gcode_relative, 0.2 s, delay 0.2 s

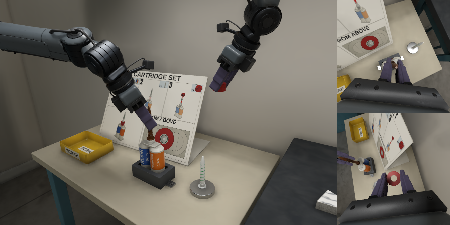R 592 -104 1064, 4 50 -86, 100 -8 0, 35. L 411 15 981, 41 -26 -88, -53 -85 0, 16. Base. Camera -12 -398 1234, 73 59 -36, 62 -79 -4

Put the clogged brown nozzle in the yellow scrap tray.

T1 G91 G1 X0.0 Y0.0 Z0.0 A0.0 B0.0 C0.0 S0.0
T2 G91 G1 X0.0 Y-0.1 Z5.0 A0.0 B0.0 C0.0 S0.2
